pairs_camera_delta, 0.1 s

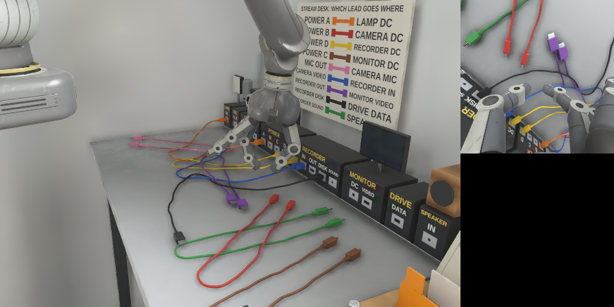R 82 19 925, -10 92 38, -98 -16 13, 21, tips 0 -24 176, 30 125 157, 0 21 178, -30 120 161. Base. Camera 1267, 0 -94 -34

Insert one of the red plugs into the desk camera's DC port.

position x=+9 y=+14 z=-34 rotation rx=-1.7 ry=-1.8 rz=-5.1 grip=+1 thumb thumb_x=+0 thumb_y=+0 thumb_z=+0 index index_x=+0 index_y=+0 index_z=+1 middle middle_x=+0 middle_y=-1 middle_z=+0 ring ring_x=+0 ring_y=+5 ring_z=-4 | base forward=+0 left=+0 turn_left=+0.0
